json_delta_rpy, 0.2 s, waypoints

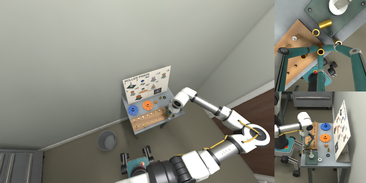R 414 -359 841, 0 0 -100, -92 -39 0, 12, tips 0 -11 199, 11 6 199, -10 7 199. Base. Camera 194 -26 1723, 50 -12 -86, -24 -97 0

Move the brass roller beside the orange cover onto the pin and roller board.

{"arm": {"position": {"x": 0.0, "y": -0.1, "z": 0.0}, "rotation": {"roll": 0.0, "pitch": 0.2, "yaw": -0.2}, "grip": 0.00, "thumb": {"thumb_x": 0.0, "thumb_y": 9.3, "thumb_z": -3.2}, "index": {"index_x": -14.9, "index_y": -8.2, "index_z": -6.2}, "middle": {"middle_x": 13.0, "middle_y": -6.4, "middle_z": -4.9}}, "base": {"forward": 0.0, "left": 0.3, "turn_left": 0.0}}
